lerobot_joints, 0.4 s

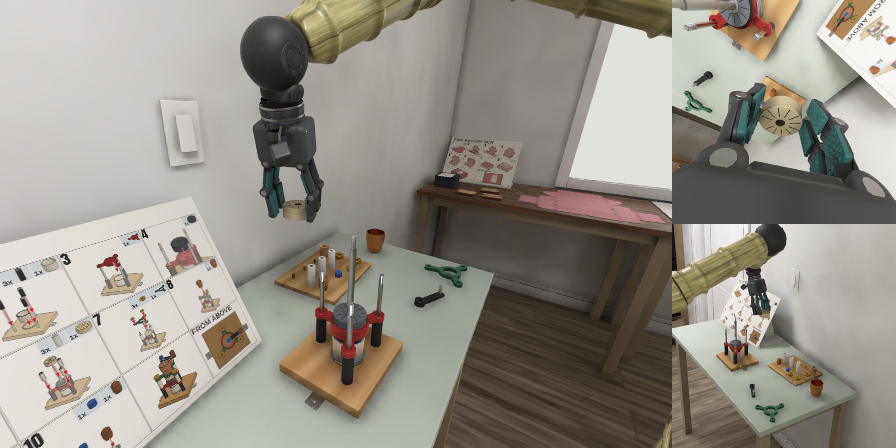R joints 115 30 45 85 -73 -76 -34, 843 -270 264, -6 -28 -96, 98 -22 1, 55. Torso joints 751. Base. Camera 769 244 423, 0 -94 -35, -100 -1 3
{"j1.pos": 115.2, "j2.pos": 29.8, "j3.pos": 44.7, "j4.pos": 85.2, "j5.pos": -73.1, "j6.pos": -75.6, "j7.pos": -33.8, "grip.pos": 49, "t1.pos": 751.0, "forward.pos": 0.0, "left.pos": 0.0, "turn_left.pos": 0.0}

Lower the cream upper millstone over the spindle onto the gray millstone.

{"j1.pos": 119.0, "j2.pos": 29.7, "j3.pos": 46.0, "j4.pos": 93.6, "j5.pos": -73.7, "j6.pos": -76.2, "j7.pos": -31.7, "grip.pos": 44, "t1.pos": 750.1, "forward.pos": -0.1, "left.pos": 0.0, "turn_left.pos": 0.0}
